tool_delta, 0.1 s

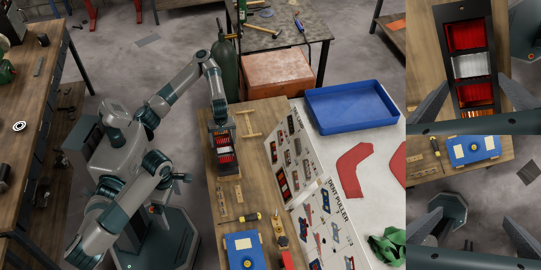R -226 1095 641, 0 100 0, -27 0 -96, 128. L -49 1440 1216, 0 100 0, -99 0 -13, 103. Base. Camera 1541, -8 75 66, 99 11 0

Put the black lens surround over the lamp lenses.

R500500500500500500500 L500500501500500500490 B500500500
